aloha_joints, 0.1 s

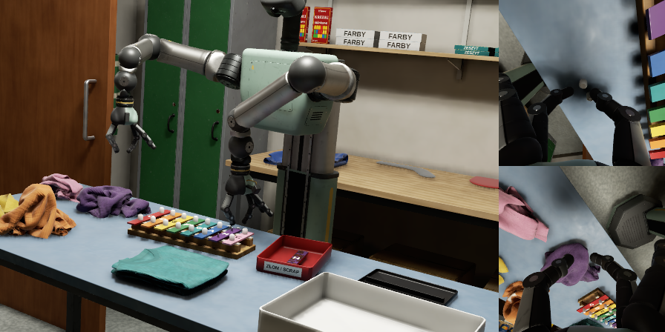R joints 119 68 -121 115 -81 8 -19, 447 -383 985, 0 0 -100, -90 43 0, 24, tips 0 -22 145, 23 102 129, 0 20 147, -23 102 129. L joints 100 24 -127 122 -58 -6 -12, 372 117 842, -5 1 -100, 96 -26 -5, 24, tips 0 22 145, 23 -102 129, 0 -20 147, -23 -103 129. Torso joints 755. Base. Camera 1764 1395 1380, -73 -66 -19, -68 73 8
[1.740, 0.411, -2.209, 2.127, -1.005, -0.101, -0.217, 0.19, 0.000, 0.022, 0.145, 0.023, -0.102, 0.129, 0.000, -0.020, 0.147, -0.023, -0.103, 0.129, 2.082, 1.180, -2.120, 2.015, -1.421, 0.138, -0.332, 0.19, 0.000, -0.022, 0.145, 0.023, 0.102, 0.129, 0.000, 0.020, 0.147, -0.023, 0.102, 0.129, 0.755, 0.000, 0.000, 0.000]

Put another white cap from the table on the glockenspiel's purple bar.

[1.686, 0.426, -2.194, 2.100, -1.019, -0.134, -0.248, 0.19, 0.000, 0.021, 0.145, 0.023, -0.102, 0.130, 0.000, -0.020, 0.147, -0.023, -0.103, 0.129, 2.080, 1.179, -2.121, 2.014, -1.419, 0.137, -0.332, 0.19, 0.000, -0.022, 0.145, 0.023, 0.102, 0.129, 0.000, 0.021, 0.147, -0.023, 0.102, 0.129, 0.756, 0.000, 0.000, 0.000]
